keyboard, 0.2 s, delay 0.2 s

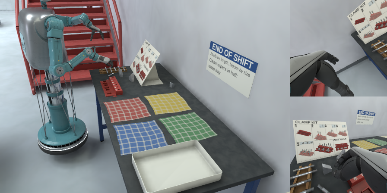R -281 717 1809, 32 76 56, 91 -7 -42, 12, tips 15 34 125, 21 60 126, 4 60 125. L -439 585 2132, 0 100 0, -84 0 -55, 96, tips 15 12 123, 21 -106 124, 4 -106 125. Base. Camera 834, 1 49 87, 100 -2 0

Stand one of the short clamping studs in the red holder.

R> f3 w11 k5 e2 j4 z6 thumb 0 -1 0 index 0 1 0 middle 0 1 0
